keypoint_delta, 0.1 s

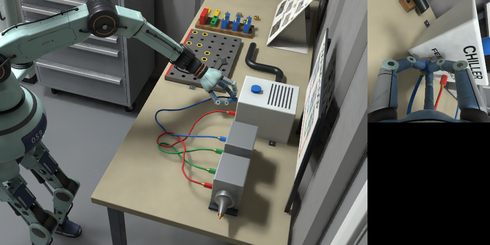R 234 990 1181, 81 50 -32, -11 -40 -91, 10, tips 0 -17 133, 6 3 131, -13 9 133. Base. Camera 1053, 3 69 72, 100 -4 0

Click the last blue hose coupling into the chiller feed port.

R500500500499496491501504510t500503499i500500501m503496498
